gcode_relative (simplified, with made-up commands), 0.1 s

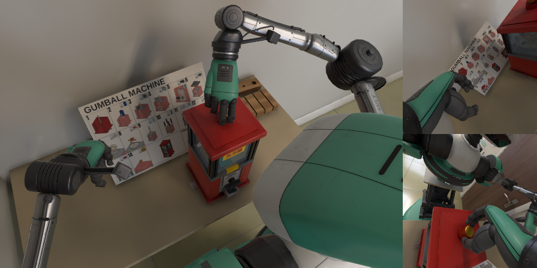R 412 -28 358, 0 2 -100, -82 57 1, 32, tips 15 23 124, 24 70 125, 6 70 125, -10 41 66, -22 39 59. L 430 299 314, 1 0 -100, -90 43 -1, 39, tips 14 -20 124, 24 -74 126, 7 -74 126, -10 -40 66, -21 -39 59. Base. Camera 58 255 925, 48 -29 -83, -50 -86 1

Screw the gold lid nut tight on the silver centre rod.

T1 G91 G1 X0.1 Y-0.6 Z0.3 A0.0 B0.0 C0.0 S31.1
T2 G91 G1 X0.0 Y0.0 Z0.0 A0.0 B0.0 C0.0 S38.4
